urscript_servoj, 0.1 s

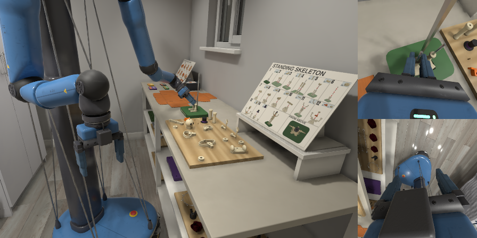R joints 5 -20 125 0 -105 18, 306 -235 138, -1 0 -100, -38 -92 0, 94. L joints 92 19 56 49 -75 84, 222 696 72, 72 12 -68, 17 -99 0, 17. Torso joints 765. Base. Camera 709 -600 466, -39 85 -35, 90 43 2
servoj([0.0831, -0.3463, 2.1768, -0.0023, -1.8365, 0.3105]) # right
rq_move(0) # right
servoj([1.6131, 0.3367, 0.9824, 0.8514, -1.3080, 1.4678]) # left
rq_move(208) # left
set_torso([0.765])
set_base([0.000, 0.000, 0.0000])

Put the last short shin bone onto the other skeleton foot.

servoj([1.6128, 0.3356, 0.9873, 0.8500, -1.3090, 1.4705]) # left
rq_move(168) # left
set_base([0.000, 0.000, 0.0002])
